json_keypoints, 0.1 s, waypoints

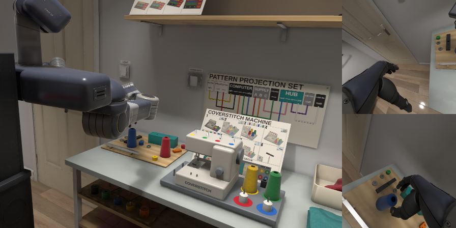R 716 36 147, 0 0 -100, 99 15 0, 54, tips 15 12 124, 24 81 125, 6 82 125, -10 41 66, -21 39 60. L 488 272 251, 0 0 -100, -86 -50 0, 96, tips 15 12 123, 21 -106 124, 4 -106 125, -13 -107 122, -28 -104 102. Base. Camera -527 -616 579, 92 31 -25, 34 -94 6
{"right": {"points": [716.2, 35.8, 266.6, 679.6, 29.9, 146.6, 752.7, 41.3, 146.5], "thumb": [15.2, 12.4, 124.1], "index": [24.1, 81.2, 125.1], "middle": [6.2, 81.6, 125.0], "ring": [-9.9, 40.6, 65.5], "little": [-21.0, 39.2, 59.6]}, "left": {"points": [488.4, 272.3, 370.7, 438.3, 242.9, 250.7, 538.6, 301.2, 250.7], "thumb": [15.1, 12.0, 123.1], "index": [21.1, -105.7, 124.2], "middle": [4.0, -106.2, 125.3], "ring": [-12.6, -106.9, 121.5], "little": [-28.2, -104.4, 102.2]}, "base": [0.0, 0.0, 0.000]}

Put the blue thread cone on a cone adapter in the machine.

{"right": {"points": [716.4, 34.0, 266.2, 679.6, 28.4, 146.3, 752.5, 39.3, 146.1], "thumb": [15.2, 12.6, 124.1], "index": [24.1, 81.0, 125.1], "ring": [-9.9, 40.7, 64.7], "little": [-21.6, 39.3, 59.1]}, "left": {"points": [488.5, 270.6, 370.8, 438.4, 242.0, 250.7, 538.7, 300.3, 251.0]}, "base": [0.7, 0.4, 0.001]}
